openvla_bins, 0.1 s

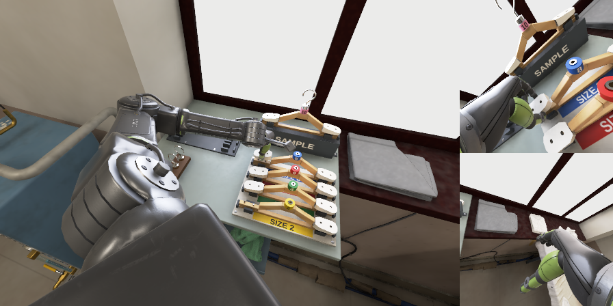R 518 47 282, 0 67 74, 81 -43 39, 96, tips 15 -12 123, 21 106 124, 4 106 125, -13 107 122, -28 104 102. L 129 2 763, 3 63 78, -43 71 -56, 19, tips 16 -23 125, 15 -70 125, 6 -45 63, -10 -43 56, -22 -42 51. Base. Head 54 48. Camera 640, 0 -67 -74

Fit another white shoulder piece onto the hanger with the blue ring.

128 128 128 128 128 128 255 128 128 128 128 128 128 128 128 128 128 128 128 128 128 128 128 129 129 128 129 129 9 128 128 128 128 128 128 128 128 128 128 128 128 128 128 128 128 128 128 128 128
